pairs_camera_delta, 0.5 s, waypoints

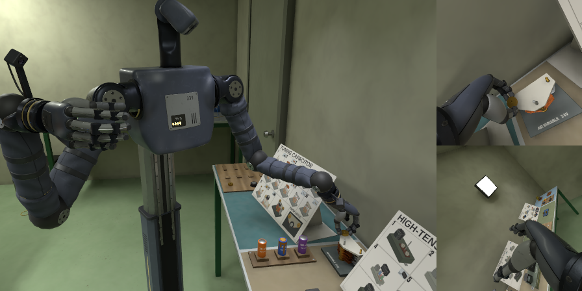R -176 -59 526, 94 -7 32, 33 31 -89, 96, tips 15 -12 123, 21 106 124, 4 106 125, -13 107 122, -28 104 102. L 457 310 1057, 0 95 32, -99 3 -11, 21, tips 17 -29 124, 23 -65 125, 6 -64 124, -10 -42 57, -22 -42 51. Base. Camera 711, 0 -95 -32

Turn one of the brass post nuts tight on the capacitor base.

R: position x=+1 y=+0 z=+0 rotation rx=+0.0 ry=+0.0 rz=+0.1 | L: position x=+1 y=+0 z=+0 rotation rx=-0.3 ry=+8.9 rz=+3.0 grip=+5 thumb thumb_x=+0 thumb_y=+3 thumb_z=+0 index index_x=+0 index_y=-3 index_z=+0 middle middle_x=+0 middle_y=-3 middle_z=+0 ring ring_x=+0 ring_y=+1 ring_z=+0 little little_x=+0 little_y=+0 little_z=+1 | base forward=+0 left=+0 turn_left=+0.0
